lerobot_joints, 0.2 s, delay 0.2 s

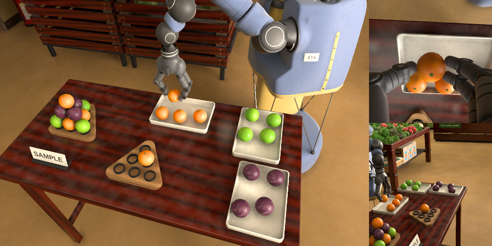R joints 34 138 -33 123 -75 37 36, 304 -709 91, 1 0 -100, 43 90 0, 46, tips 0 -35 176, 15 34 178, -15 33 178. Torso joints 337. Base. Camera 1162 -739 833, -68 5 -73, 13 99 -6
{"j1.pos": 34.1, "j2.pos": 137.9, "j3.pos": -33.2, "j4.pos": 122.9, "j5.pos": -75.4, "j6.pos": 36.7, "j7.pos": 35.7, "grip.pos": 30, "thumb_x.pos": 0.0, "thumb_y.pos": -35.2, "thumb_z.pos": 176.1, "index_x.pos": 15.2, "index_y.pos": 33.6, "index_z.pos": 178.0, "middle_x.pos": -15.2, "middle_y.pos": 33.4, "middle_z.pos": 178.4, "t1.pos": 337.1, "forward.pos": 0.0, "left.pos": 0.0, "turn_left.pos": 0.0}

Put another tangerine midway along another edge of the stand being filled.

{"j1.pos": 22.8, "j2.pos": 135.5, "j3.pos": -26.0, "j4.pos": 110.6, "j5.pos": -76.7, "j6.pos": 39.2, "j7.pos": 34.8, "grip.pos": 21, "thumb_x.pos": 0.0, "thumb_y.pos": -28.1, "thumb_z.pos": 174.5, "index_x.pos": 15.2, "index_y.pos": 28.9, "index_z.pos": 177.1, "middle_x.pos": -15.2, "middle_y.pos": 27.0, "middle_z.pos": 177.3, "t1.pos": 337.1, "forward.pos": 0.0, "left.pos": 0.2, "turn_left.pos": 0.0}
